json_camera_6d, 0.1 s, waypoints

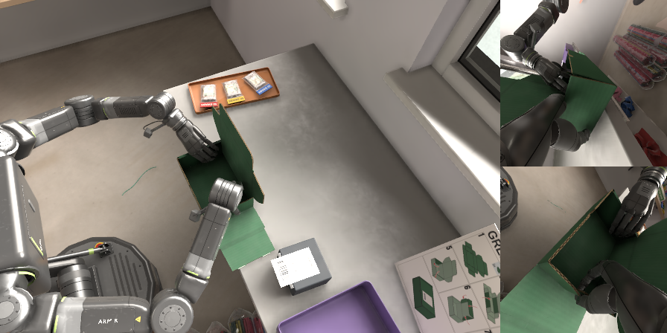R -38 135 1104, 38 61 70, -37 -59 72, 40, tips 19 44 124, 22 57 122, -1 141 112, -16 133 108, -28 100 105. L -143 -43 1217, 56 33 76, -37 -72 58, 8, tips 13 -42 123, 21 -66 124, 4 -63 124, -12 -64 121, -28 -66 109. Base. Camera 1817, 1 -50 -87
{"right": {"position": [-0.038, 0.135, 1.104], "rotation": [-0.849, 0.528, -0.001, -0.368, -0.590, 0.718], "gripper": 0.040, "thumb": [0.019, 0.044, 0.124], "index": [0.022, 0.057, 0.122], "middle": [-0.001, 0.141, 0.112], "ring": [-0.016, 0.133, 0.108], "little": [-0.028, 0.100, 0.105]}, "left": {"position": [-0.143, -0.043, 1.217], "rotation": [-0.743, 0.610, 0.277, -0.374, -0.720, 0.584], "gripper": 0.008, "thumb": [0.013, -0.042, 0.123], "index": [0.021, -0.066, 0.124], "middle": [0.004, -0.063, 0.124], "ring": [-0.012, -0.064, 0.121], "little": [-0.028, -0.066, 0.109]}, "base": [0.000, 0.000, 0.000]}

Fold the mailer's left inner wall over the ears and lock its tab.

{"right": {"position": [-0.037, 0.143, 1.111], "rotation": [-0.848, 0.529, -0.013, -0.363, -0.565, 0.741], "gripper": 0.024, "thumb": [0.020, 0.065, 0.114], "index": [0.021, 0.045, 0.117], "middle": [0.004, 0.134, 0.118], "ring": [-0.015, 0.134, 0.108], "little": [-0.028, 0.100, 0.105]}, "left": {"position": [-0.141, -0.042, 1.220], "rotation": [-0.734, 0.607, 0.303, -0.364, -0.729, 0.579], "gripper": 0.000, "thumb": [0.016, -0.049, 0.121], "index": [0.021, -0.066, 0.124], "middle": [0.004, -0.063, 0.124], "ring": [-0.012, -0.063, 0.121], "little": [-0.027, -0.065, 0.109]}, "base": [0.000, 0.000, 0.000]}
